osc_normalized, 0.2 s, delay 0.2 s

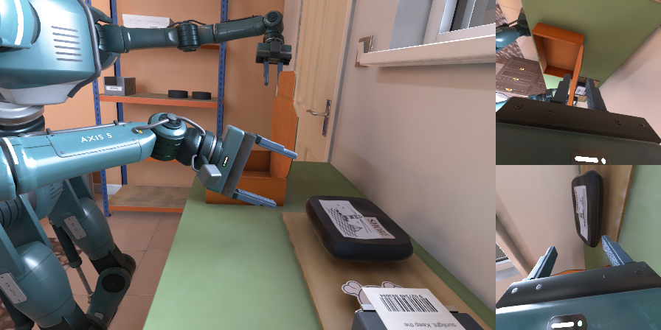R 562 -248 123, 94 9 -34, -32 -13 -94, 85. L 605 224 280, -1 -49 -87, 100 0 0, 30. Base. Camera 464 -734 299, 8 95 -30, 100 -6 7

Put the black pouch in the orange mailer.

[0.000, -0.010, -0.010, 0.015, 0.010, -0.019, -0.55, 0.000, 0.000, 0.000, 0.000, 0.000, 0.000, 0.46, 0.000, 0.000, 0.000]
